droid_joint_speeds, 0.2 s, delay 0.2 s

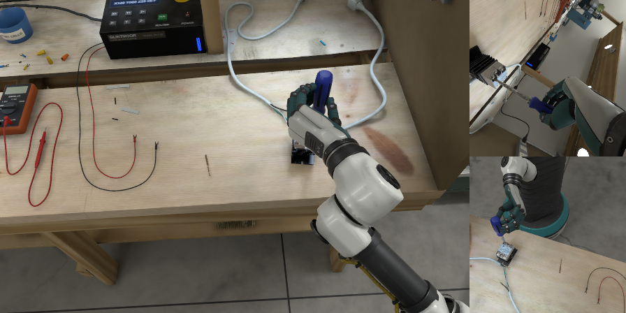R joints 2 3 111 -41 -42 -46, 503 -367 205, 43 -89 -16, 90 44 -5, 20, tips 14 27 124, 21 62 126, 4 63 125, -12 62 122, -27 58 108. Torso joints 426. Camera 275 58 770, 40 -36 -85, -73 -68 -6

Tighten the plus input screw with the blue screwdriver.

[0.63, -0.14, -0.96, -0.96, -0.97, 0.92, 0.94, 0.000, 0.000, 0.000, 0.000, 0.000, 0.000, 0.000, 0.000, 0.000, 0.000, 0.000, 0.000, 0.000, 0.000, 0.000, 0.000]
